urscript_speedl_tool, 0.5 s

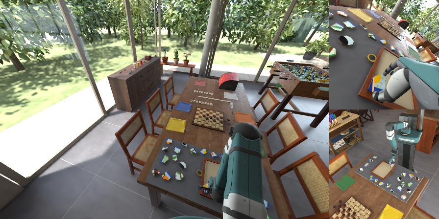R 290 912 325, -12 99 -1, 51 7 86, 34, tips 15 13 124, 16 80 126, 6 45 63. Base. Camera 1744, 0 61 80, 100 0 0

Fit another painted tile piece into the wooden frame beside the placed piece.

speedl(in_tool([-0.072, 0.034, 0.023, 0.02, 0.01, 0.21]), a=5)
rq_move(206)
set_thumb([0.000, 0.000, 0.000])
set_index([0.000, 0.000, 0.000])
set_middle([0.000, 0.000, 0.000])
set_base([0.000, 0.000, 0.000])
